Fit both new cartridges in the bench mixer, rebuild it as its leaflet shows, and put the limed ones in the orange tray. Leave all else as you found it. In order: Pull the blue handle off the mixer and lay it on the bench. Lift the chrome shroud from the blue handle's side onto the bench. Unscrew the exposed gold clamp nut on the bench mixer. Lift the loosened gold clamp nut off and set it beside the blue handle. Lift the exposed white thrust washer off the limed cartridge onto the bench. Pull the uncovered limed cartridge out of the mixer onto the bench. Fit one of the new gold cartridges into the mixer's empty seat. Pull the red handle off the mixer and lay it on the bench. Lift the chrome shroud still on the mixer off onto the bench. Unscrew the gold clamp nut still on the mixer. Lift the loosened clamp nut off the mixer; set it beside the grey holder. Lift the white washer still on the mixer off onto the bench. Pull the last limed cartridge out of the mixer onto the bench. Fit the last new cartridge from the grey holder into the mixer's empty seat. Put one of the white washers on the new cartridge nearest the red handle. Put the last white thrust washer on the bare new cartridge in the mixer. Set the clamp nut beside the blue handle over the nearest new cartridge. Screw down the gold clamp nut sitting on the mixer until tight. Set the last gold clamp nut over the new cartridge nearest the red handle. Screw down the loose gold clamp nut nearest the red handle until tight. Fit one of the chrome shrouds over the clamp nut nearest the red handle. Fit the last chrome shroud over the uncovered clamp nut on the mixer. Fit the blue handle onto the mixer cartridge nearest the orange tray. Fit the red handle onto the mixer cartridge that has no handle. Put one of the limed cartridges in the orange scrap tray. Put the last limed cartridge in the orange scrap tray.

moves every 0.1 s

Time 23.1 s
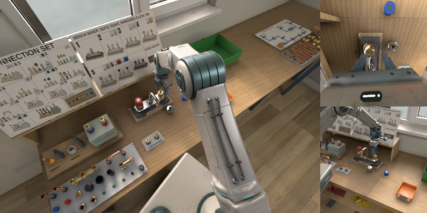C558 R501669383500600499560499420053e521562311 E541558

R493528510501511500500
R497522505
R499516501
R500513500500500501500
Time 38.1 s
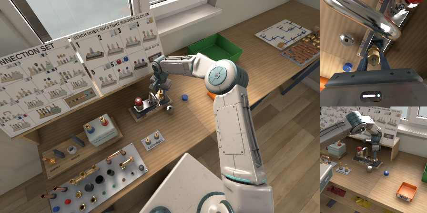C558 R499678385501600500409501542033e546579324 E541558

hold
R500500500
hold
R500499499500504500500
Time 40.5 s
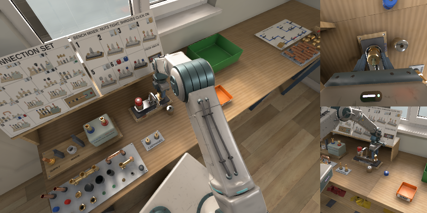C558 R499678385500600500539500408045e517571314 E541558

R501499500500535500500
R501500500500514500500
hold
R500500500500500500460
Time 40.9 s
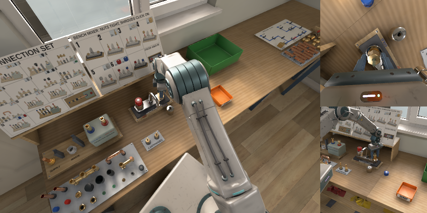C558 R499678385500600500508500400045e515571314 E541558

R500500500500500500460
R500499500500500500460
R500499501500499500490
R500499501500496500490
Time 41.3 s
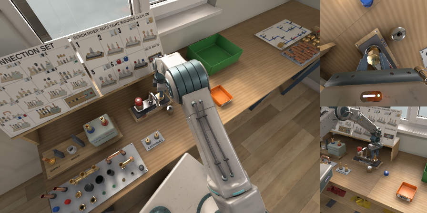C558 R499678385500600500508500400033e515571314 E541558

R500499501500477500490
R500499500500455500500
R500499500500443500500
R500499500500440500500
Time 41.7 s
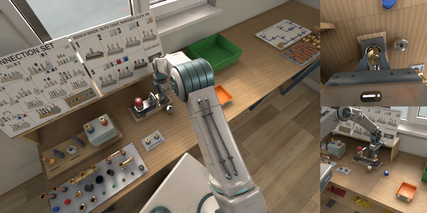C558 R499678385500600500556500417033e519570315 E541558

R500500500500440500500
R500500500500441500500
R500500500500441500500
R500500499500441500500
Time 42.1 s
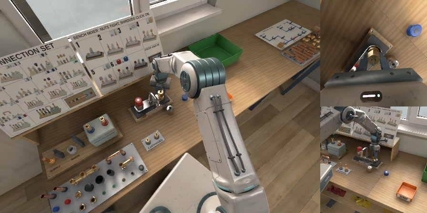C558 R499678385500600500599500487033e526571317 E541558

R500500499501441500500
R500500499501441500500
R500500499501441500500
R500500499500441500500
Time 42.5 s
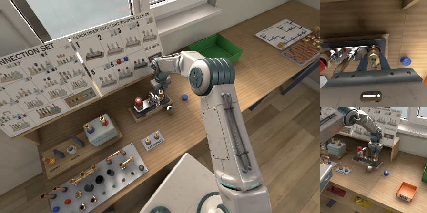C558 R499678385500600500576500565033e533572319 E541558

R500500499501441500500
R500500499501441501500
R500500499500441501500
R500501499501441500500
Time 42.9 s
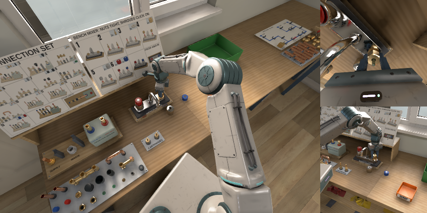C558 R499678385500600500503500600033e539575321 E541558

R500501499501440501500
R500501500500441501500
R500501500501441501500
R500501500501445501500
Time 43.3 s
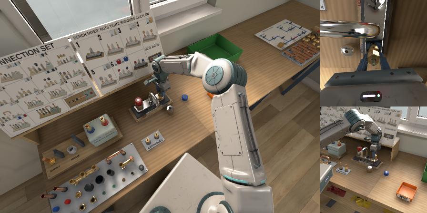C558 R499678385501600500428501569033e545578323 E541558

R500501500500464501500
R500501500500485501500
hold
hold
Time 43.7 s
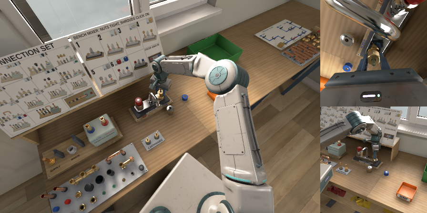C558 R499678385501600500409501542033e547579324 E541558

R500501500500501501512
hold
R500500500
hold
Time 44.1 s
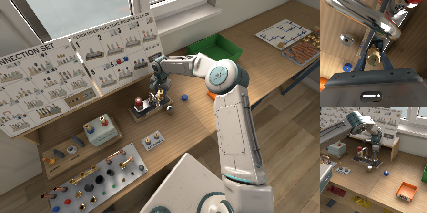C558 R499678385500600500410500543045e547579323 E541558

R500499500500503500500
R500500500500522500500
R500500500500542500500
R500499500500553500500e491493497
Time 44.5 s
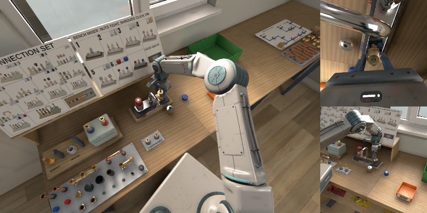C558 R499678385500600500426500567045e545578323 E541558

R500500500500555500500
R501500500499555500500
R500499500499555500500
R500499500500556500500
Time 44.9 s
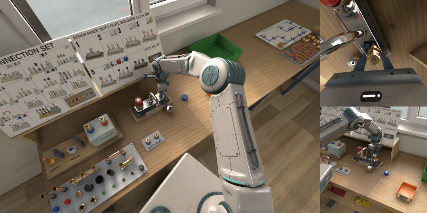C558 R499678385500600500494500600045e541575322 E541558

R500500499500556500500
R500500500500555500500
R500500500499555500500
R500500500499555500500
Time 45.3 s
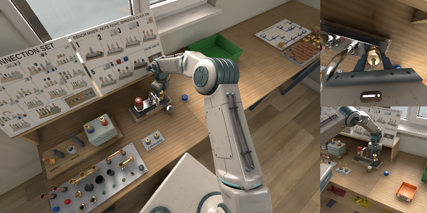C558 R499678385500600500567500575045e534572320 E541558

R501499500500555500500
R500499500500555500500
R500500500500555500500
R500500500500556500500
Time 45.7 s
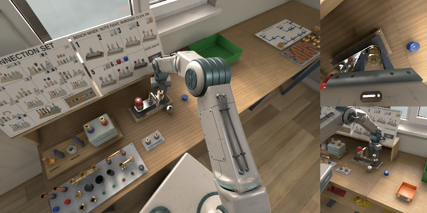C558 R499678385500600500600500506045e528571318 E541558

R501500500500552500500
R500499500500534500500
R500500500
hold
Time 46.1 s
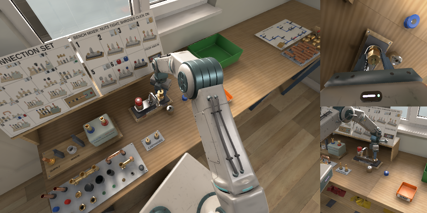C558 R499678385500600500590500457045e524570316 E541558

R501500499500499500460
R500499500500500500460
R500499500500500500490
R500499500500500500490
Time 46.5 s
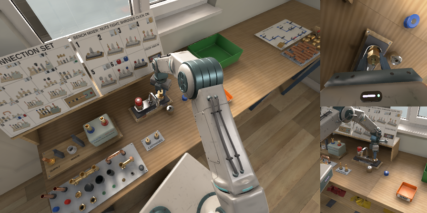C558 R499678385500600500590500457033e524570316 E541558

R500499500500498500490
R500498500500491500500
R500496500500482500500
R500496500500466500500
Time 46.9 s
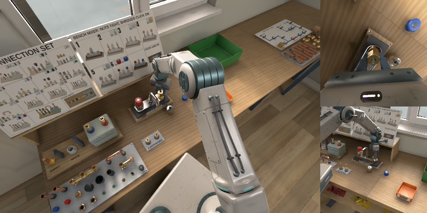C558 R499678385500600500595500469033e525570316 E541558

R500496500500451500500
R500496500500443500500
R500496500500442500500
R500497500500443500500
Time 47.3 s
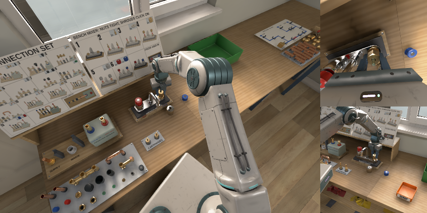C558 R499678385500600500591500541033e531571318 E541558

R500497499500442500500
R500497499500442500500
R500497499500442500500
R500497499501442500500
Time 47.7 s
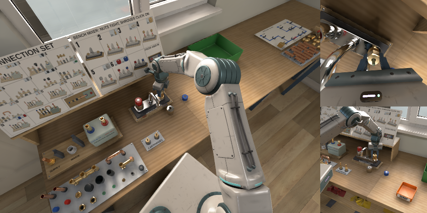C558 R499678385500600500542500591033e537573320 E541558

R500497499501442500500
R500497500501442500500
R500497500501442500500
R500497500501442501500
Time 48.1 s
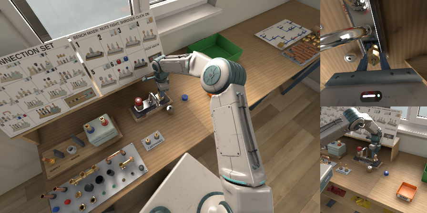C558 R499678385500600500453501588033e543576322 E541558

R500497500501446501500
R500499499500465500500
R500502499500486500500
R500501499
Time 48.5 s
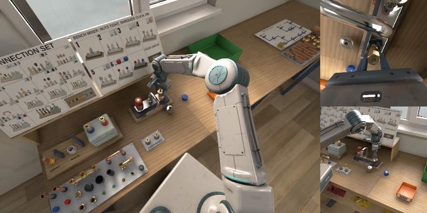C558 R499677385500600500415500553033e546578323 E541558

R501500499500500500500
R501498499500501500500
R500489500500507500500
R500476500500514500500
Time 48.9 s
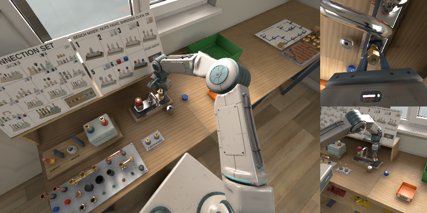C558 R499676385500600500416500554033e547577322 E541558

R500462500500518500500
R501456501499519500500
R508467505499519500500e504486494
R516486510500518500500
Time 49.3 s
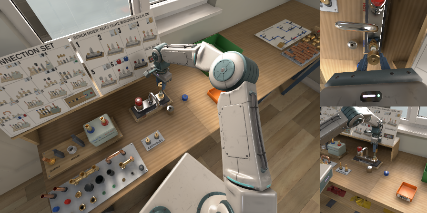C558 R500661386500600500434500576033e547569319 E541558

R526510516500518500500
R532527520500518500500
R533539521500518500500
R531543520500518500500
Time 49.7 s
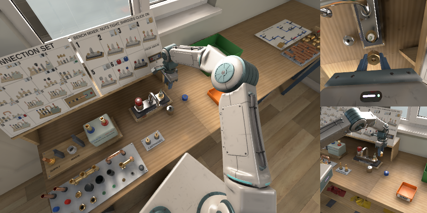C558 R512669393500600500456500590033e550576322 E541558

R528546517500519500500
R524548515500519499500
R519546511500518499500
R512540508501518500500
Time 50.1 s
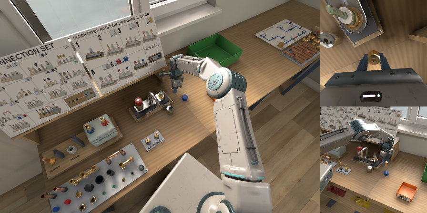C558 R521686399500600499478501598033e550591327 E541558

R506527504501518500500
R502514501500517500500
R500504500500511500500
hold
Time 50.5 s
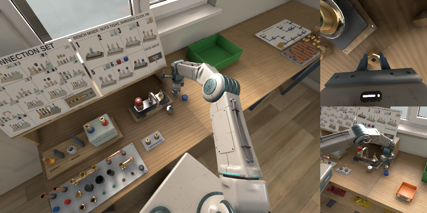C558 R524697400500600499503501600033e549597328 E541558

hold
R500500500
R500500500500500500519
hold
R500497500500501500500
R500484499500507500500
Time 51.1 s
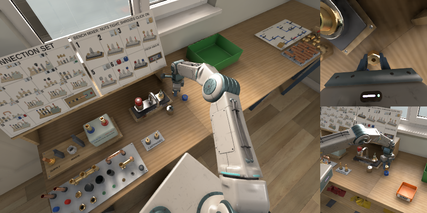C558 R524696400500600500505500600033e549596328 E541558

R499468499501514500500
R495454497501519500500
R489451493500519500486
R481452488499519500500
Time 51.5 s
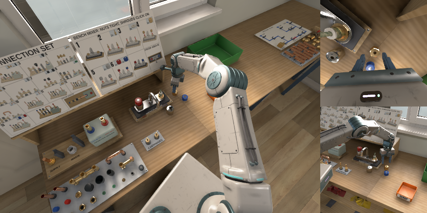C558 R521680399500600501527499596038e548583325 E541558

R475457483499519500500
R468463479500519500500
R464472477500519500500
R464490477499519500500
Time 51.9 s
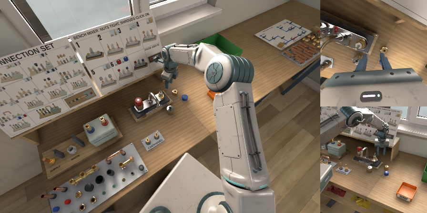C558 R509665391500600501552499585038e542569319 E541558

R469507479499519500500
R479522485499519501500e487505501
R488527492500519501500e491510504
R496523497500519500500e493510504
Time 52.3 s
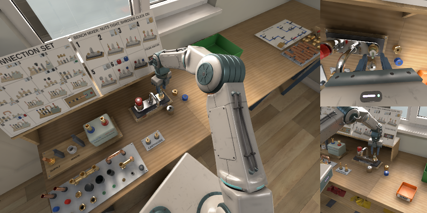C558 R500671385500600500573500568038e536569318 E541558

R499513499500518500500
R500505500500512500500
hold
hold
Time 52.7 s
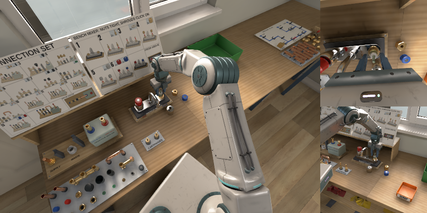C558 R499675385500600500584500554038e534571319 E541558

hold
R500499500500499500462
hold
R500500500500500500500
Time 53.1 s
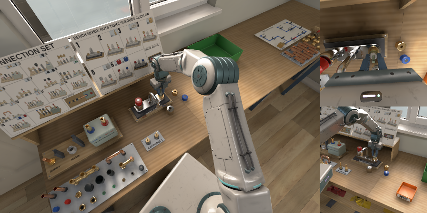C558 R499675385500600500584500555020e534571319 E541558

hold
hold
hold
R501489500
R501477500
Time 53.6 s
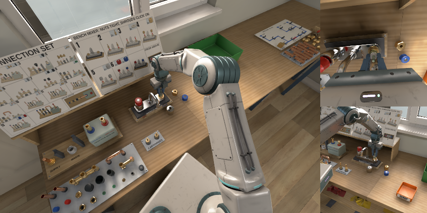C558 R499673385500600500584500554019e534570318 E541558

R500465500
R502464499
R510476498
R520495495
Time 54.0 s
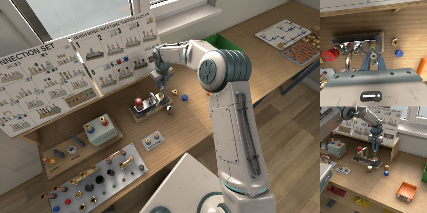C558 R502661384500600500584500555019e536563315 E541558

R529516493
R535531492
R536541491
R533544492
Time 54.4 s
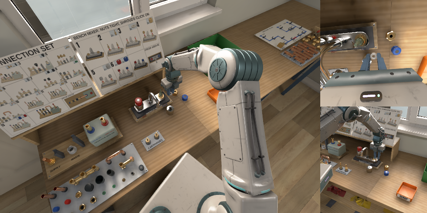C558 R515674381500600500584500554019e543563316 E541558

R529547493
R526547494
R520544494
R513538496
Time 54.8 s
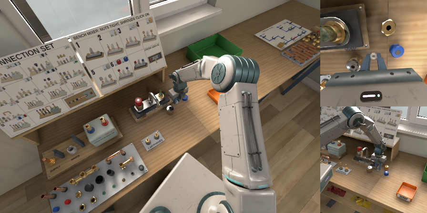C558 R525693379500600500584500554019e547571320 E541558

R506526498
R502514500
R501504500
R500501500
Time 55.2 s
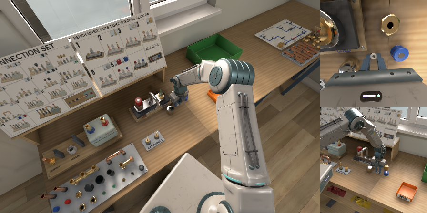C558 R526698378500600500584500555019e548576322 E541558

hold
R500501500
R500501500500500500519
R500500500
R499497500
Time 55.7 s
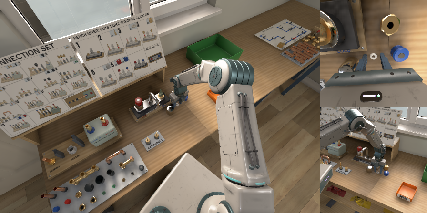C558 R526699378500600500584500555038e548576322 E541558

R496484500
R492470502
R486459504
R480456505500500500488
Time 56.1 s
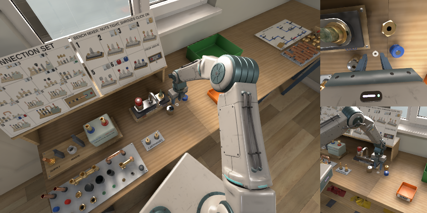C558 R523688379500600500584500554038e547570320 E541558

R475455506
R472457507
R469460507
R466466508
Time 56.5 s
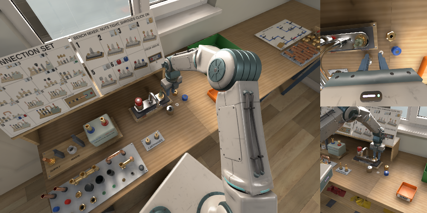C558 R512671382500600500584500554026e541563316 E541558

R467481507
R472498506
R482513504
R490520503
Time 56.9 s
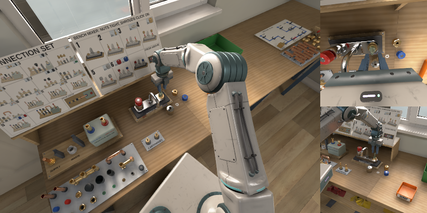C558 R501668384500600500584500554026e535566317 E541558

R496521501
R499516501
R500509500
hold
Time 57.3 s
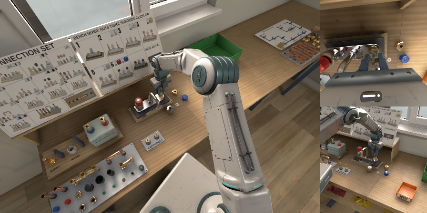C558 R499674385500600500584500554026e533570318 E541558

hold
hold
R500500500500500501474
hold
R500500499500500500500
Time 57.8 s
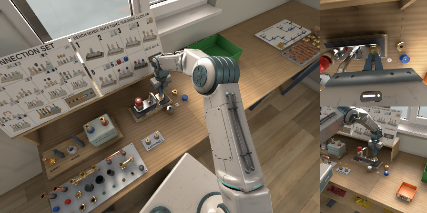C558 R499674385499600500584500554007e534570319 E541558

R500500499
R500498499
R501489500
R501477500
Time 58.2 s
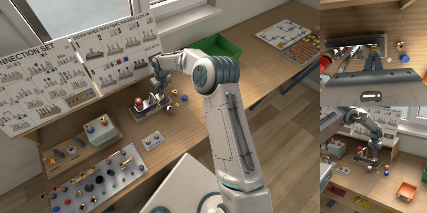C558 R499673385500600500584500554007e534569318 E541558

R503465498
R508462495
R520471488
R532486480
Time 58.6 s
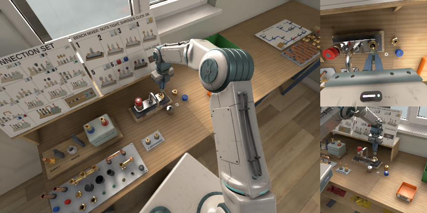C558 R503660383500600500584500555007e537559313 E541558

R541503475
R542516474
R540528475
R537534477
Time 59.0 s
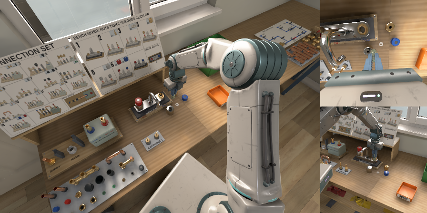C558 R517663374500600500584500554007e547552309 E541558

R533540480
R527543483
R519543488
R512538492
